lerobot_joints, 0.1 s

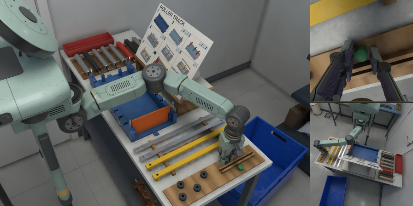R joints 2 102 99 69 76 86 39, 732 -376 28, 0 0 -100, 94 -33 0, 27. Torso joints 618. Base. Camera 63 -889 1076, 38 62 -68, 86 -51 1
{"j1.pos": 2.4, "j2.pos": 102.2, "j3.pos": 98.7, "j4.pos": 69.2, "j5.pos": 75.6, "j6.pos": 86.4, "j7.pos": 39.1, "grip.pos": 22, "t1.pos": 618.4, "forward.pos": 0.0, "left.pos": 0.0, "turn_left.pos": 0.0}

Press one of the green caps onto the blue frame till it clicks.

{"j1.pos": 2.4, "j2.pos": 102.2, "j3.pos": 98.6, "j4.pos": 69.2, "j5.pos": 75.6, "j6.pos": 86.4, "j7.pos": 39.2, "grip.pos": 8, "t1.pos": 618.4, "forward.pos": -0.1, "left.pos": 0.0, "turn_left.pos": 0.0}
